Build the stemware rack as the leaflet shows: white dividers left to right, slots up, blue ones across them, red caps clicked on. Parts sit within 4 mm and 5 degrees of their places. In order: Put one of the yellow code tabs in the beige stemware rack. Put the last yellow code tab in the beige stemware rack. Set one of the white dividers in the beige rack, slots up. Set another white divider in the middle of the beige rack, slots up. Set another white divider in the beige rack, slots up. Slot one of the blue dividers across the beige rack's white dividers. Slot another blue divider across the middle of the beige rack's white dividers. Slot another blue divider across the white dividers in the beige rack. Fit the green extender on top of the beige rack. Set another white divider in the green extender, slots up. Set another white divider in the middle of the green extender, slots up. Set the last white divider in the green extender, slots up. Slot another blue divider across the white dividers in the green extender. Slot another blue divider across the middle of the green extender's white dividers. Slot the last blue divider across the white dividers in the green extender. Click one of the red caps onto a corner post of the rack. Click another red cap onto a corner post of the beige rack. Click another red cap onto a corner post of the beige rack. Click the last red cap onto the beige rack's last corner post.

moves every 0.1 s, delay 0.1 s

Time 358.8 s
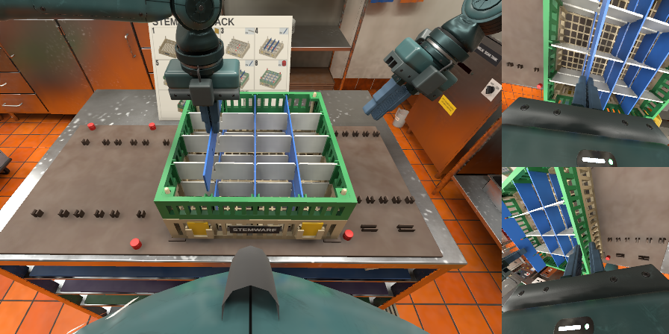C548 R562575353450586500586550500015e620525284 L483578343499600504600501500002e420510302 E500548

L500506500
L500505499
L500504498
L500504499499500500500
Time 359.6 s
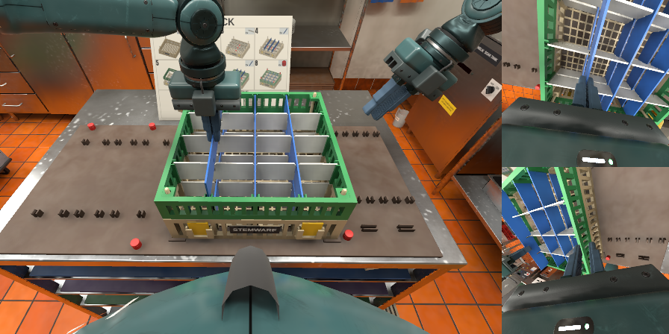C548 R562575353450586500586550500015e620525284 L483583342499600502600501500002e421512303 E500548

L500516501
L500516501
L500515500
L500512500
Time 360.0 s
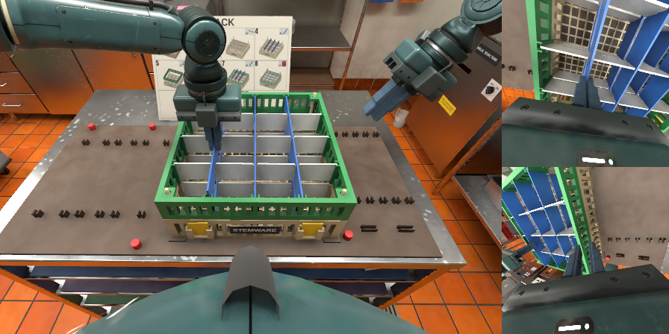C548 R562575353450586500586550500015e620525284 L483590343499600500600501500002e422516305 E500548

L500507500
L500503500
hold
hold
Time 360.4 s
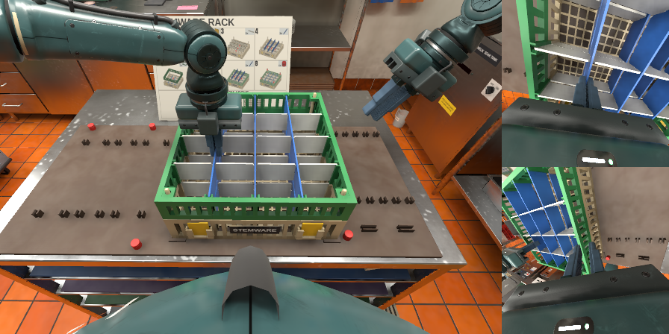C548 R562575353450586500586550500015e620525284 L483593343499600501600501500002e422518305 E500548

hold
L500500500500500500513
hold
hold
hold
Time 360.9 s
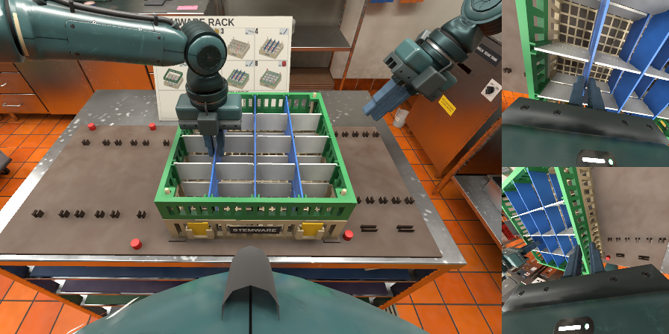C548 R562575353450586500586550500015e620525284 L483593343499600501600501500014e422518305 E500548

hold
hold
R499503496502496499513 L500492500
R498508490504491499500 L499483501
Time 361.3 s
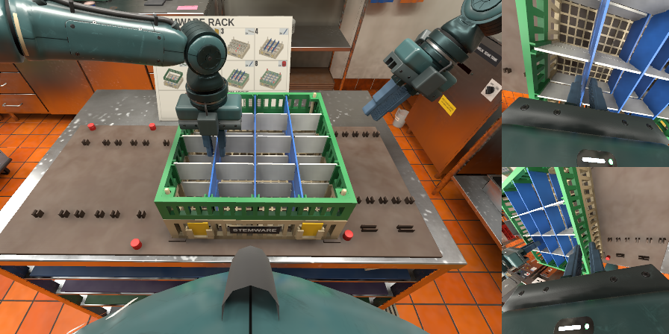C548 R562575353450586500586550501015e620525284 L483593343499600500600501500015e422518305 E500548

R497514482508483498500 L493475506502501500500e495486494
R497519475511476498500 L485472514504502499513e489486491
R496523470513471497500 L474482526507503499500e483495491
R495525468514469497500 L463495536509504499500e478504492
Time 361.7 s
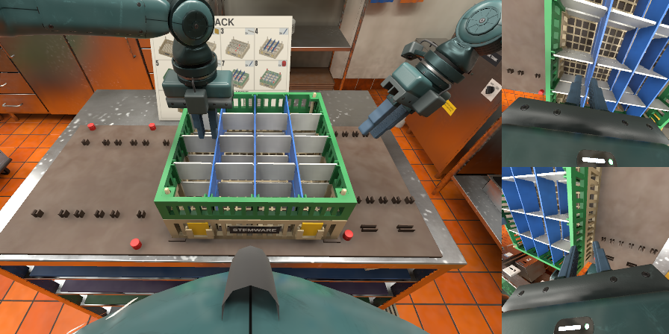C548 R561582344453588498583545533028e623527281 L478582347500600505600500498020e419512303 E500548

R494525468514469497500 L457503542510505499500e477508492
R495526468514469497500 L455506543511506498500e478511493
R495526468514469497500 L455506543512506498500e479513493
R495525468515469497500 L455506543512505499500e482513493
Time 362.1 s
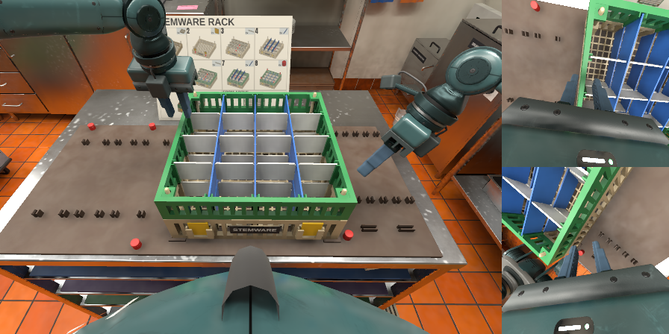C548 R559594330459591496558529576028e627531275 L459584365504598520599498489028e409516299 E500548

R495525468515469497500 L455505544512505499500e486514495
R495525469514470497500 L455505543512506499500e489515497
R496521474512474497500 L455506543512506498500
R497517480509479498500 L457508542511505498500
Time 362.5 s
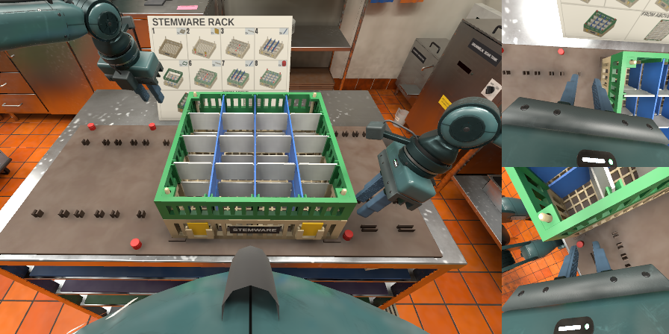C548 R557605316464593499517507598028e631535269 L439586384508593537598499480028e403522297 E500548

R498515488505488499500 L464519535510504499500
R499513494502495499500 L474531527508503499500
R500507498 L485542516505502500500
L495547506502501500500
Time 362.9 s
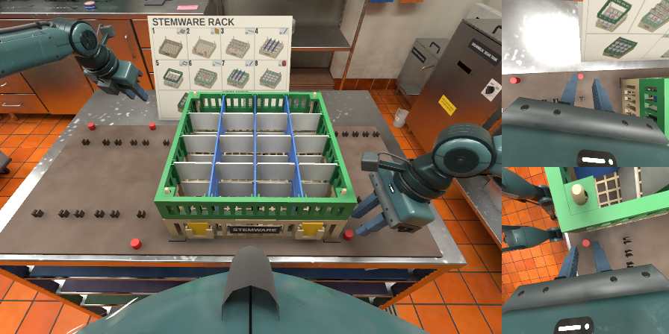C548 R556611311466594500500500600028e631537267 L424596398512587547597501474028e403533299 E500548

R500500500500500500500 L501538501e507519505
R500500500 L502524500e506509504
L501511500
hold
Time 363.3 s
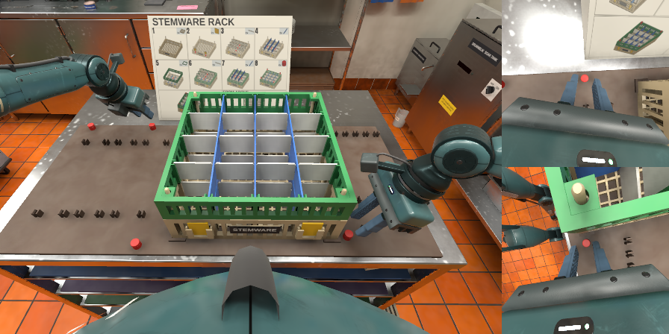C548 R556611311466594500500500600028e631538267 L424610399512587548596501474028e406542301 E500548

hold
hold
L501505502
L502512503
L502519504
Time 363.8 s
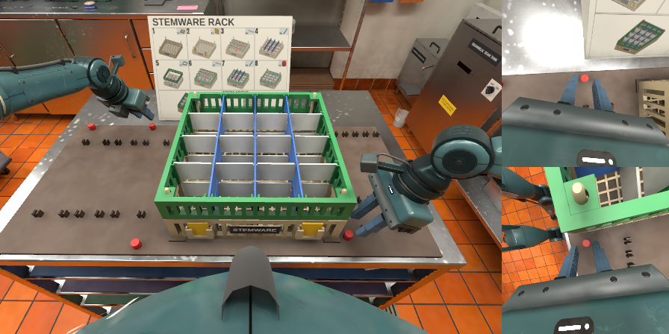C548 R556611311466594500500500600028e631537267 L424612399512587548596501474028e407544301 E500548

L502521506
L502519505
L502514503
L501507502
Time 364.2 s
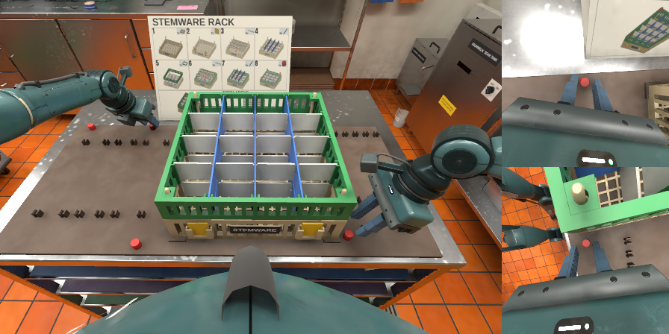C548 R556611311466594500500500600028e631537267 L425620401512587548596501474028e412549303 E500548

hold
hold
L500500500500500500472
hold
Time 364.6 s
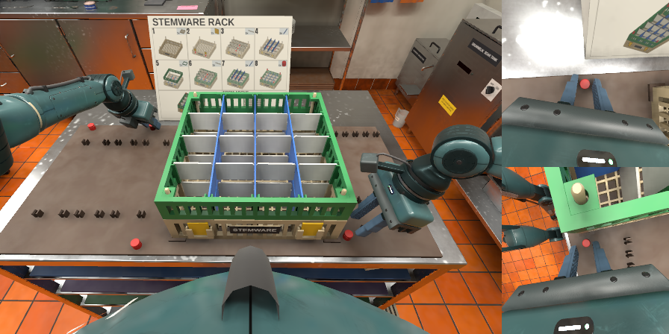C548 R556611311466594500500500600028e631537267 L425622402512587548596501474028e414551304 E500548

hold
hold
hold
hold
L499493498
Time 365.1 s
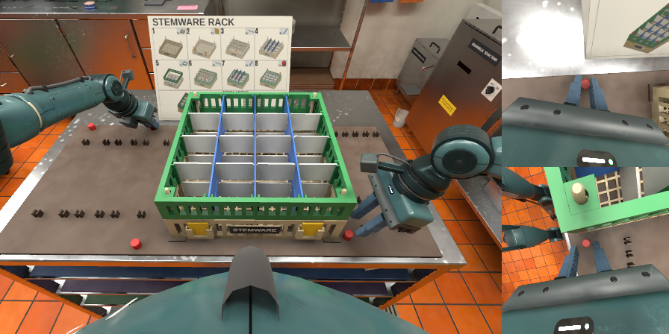C548 R556611311466594500500500600028e631537267 L425622402512587548596501474016e414551304 E500548

L499482495
L498465494
L498452493e480468493
L499443495e485465492
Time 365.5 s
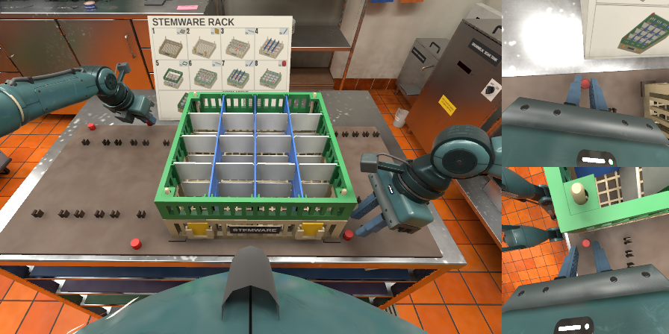C548 R556611311466594500500500600028e631537267 L425614400512587549597501474016e408545302 E500548

L502440498e492468495
L512443498
L524452496
L540468494
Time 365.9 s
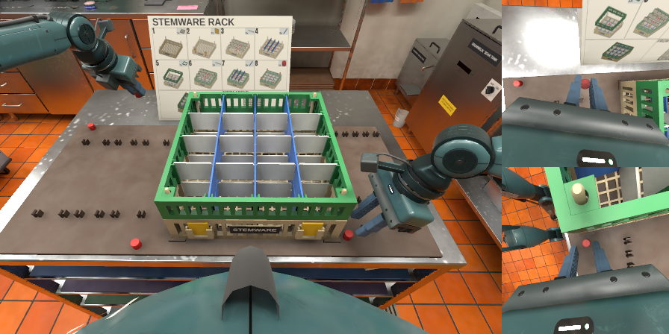C548 R556611311466594500500500600028e631537267 L427588398512587548597501474016e403531299 E500548

L554483492e515482506
L560494491
L559499491
L549501492
